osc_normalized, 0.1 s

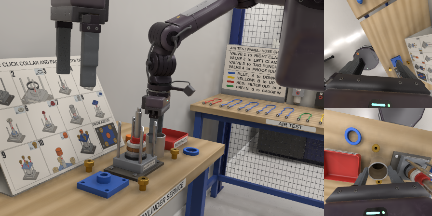R 489 -181 61, 0 0 -100, -27 96 0, 56. L 392 272 287, 0 0 -100, 86 -50 0, 110. Base. Camera 26 678 358, 45 -87 -21, -88 -48 8

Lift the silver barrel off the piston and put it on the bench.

[-0.003, 0.001, -0.004, 0.000, 0.000, 0.000, 0.15, 0.000, 0.000, 0.000, 0.000, 0.000, 0.000, -1.00, 0.000, 0.000, 0.000]
